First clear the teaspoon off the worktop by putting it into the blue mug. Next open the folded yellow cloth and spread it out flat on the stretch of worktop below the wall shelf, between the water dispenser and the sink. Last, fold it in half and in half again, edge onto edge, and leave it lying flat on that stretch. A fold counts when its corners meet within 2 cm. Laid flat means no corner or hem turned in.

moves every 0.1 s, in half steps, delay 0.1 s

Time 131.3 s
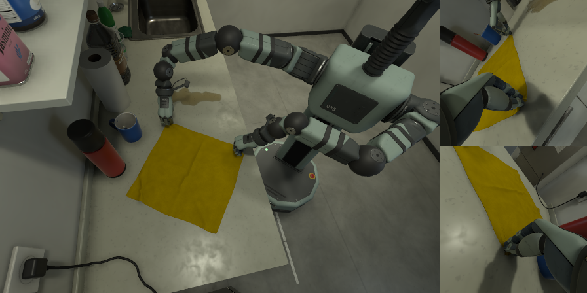C561 R462684382500600498499498400000t511535605i518539604m503539606r490538602e518612414 L533684351500600500600500498000t512469606i517458605m504460606r490462602e615632314

R510448494 L500452498
R507468498 L502470499
R504488499t503514495
hold
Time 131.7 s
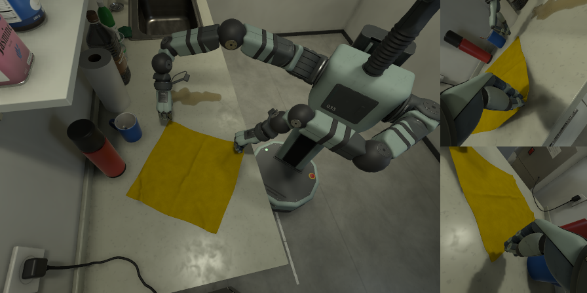C561 R462676380500600498499498400000t511535605i518539604m503538606r490538602e519607414 L533676350500600500600500498000t512469606i517458605m504460606r490462602e615626315

Rt502502500i500503501m500504500r500504500
hold
hold
R506498500
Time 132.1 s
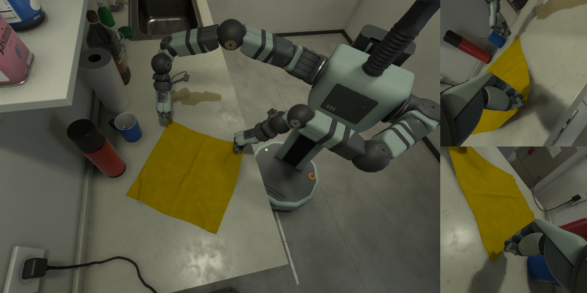C561 R462676380500600498499498400000t511534606i518541605m503542606r490541602e519607415 L533676350500600500600500498000t512469606i517458605m504460606r490462602e615626315

Rt501503499
R506498500
R506498500t501502499m500499499
hold
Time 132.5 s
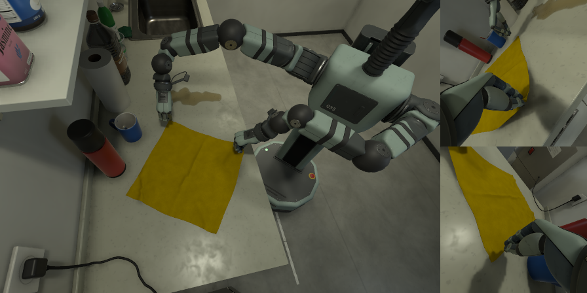C561 R462676380500600498499498400000t511534605i518541605m503542606r490542602e519607414 L533676350500600500600500498000t512469606i517458605m504460606r490462602e615626315

Rt501503499
hold
Rt501504499
hold
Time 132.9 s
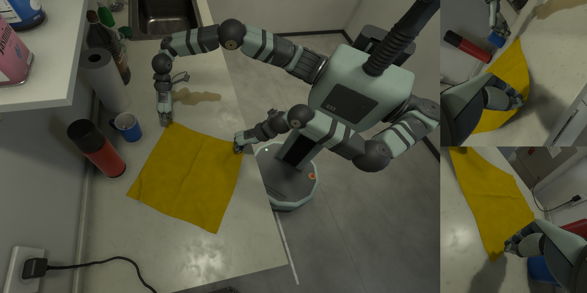C561 R462676380500600498499498400000t511534605i518541605m503542605r490542602e520607414 L533676350500600500600500498000t512469606i517458605m504460606r490462602e615626315

hold
hold
hold
Rt501503499
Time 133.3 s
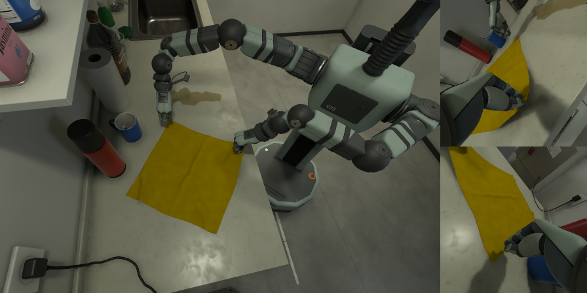C561 R462676380500600498499498400000t511535605i518542605m503542605r490542602e520607414 L533676350500600500600500498000t512469606i517458605m504460606r490462602e615626315

hold
hold
hold
Rt501504499
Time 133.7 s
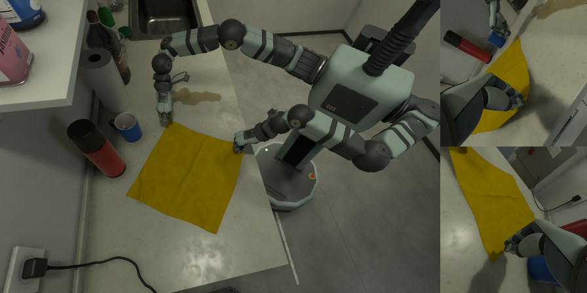C561 R462676380500600498499498400000t511535605i518542605m503542605r490542602e520607414 L533676350500600500600500498000t512469606i517458605m504460606r490462602e615626315

hold
hold
Rt501503499
hold
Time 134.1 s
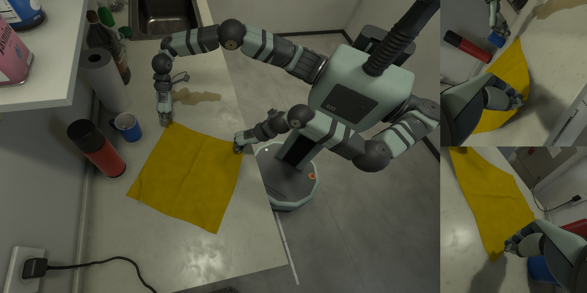C561 R462676380500600498499498400000t511535605i518542605m503542605r490542602e520607414 L533676350500600500600500498000t512469606i517458605m504460606r490462602e615626315

hold
Rt501504499i500499500
hold
hold
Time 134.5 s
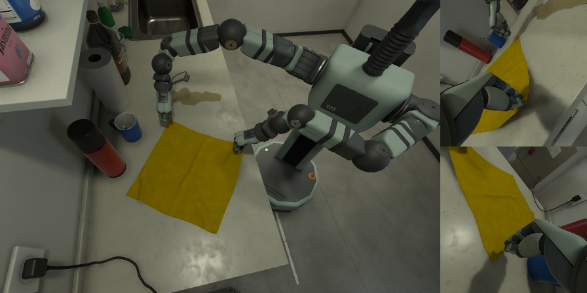C561 R462676380500600498499498400000t511535605i518542605m503542605r490542602e520607414 L533676350500600500600500498000t512469606i517458605m504460606r490462602e615626315

hold
hold
hold
hold
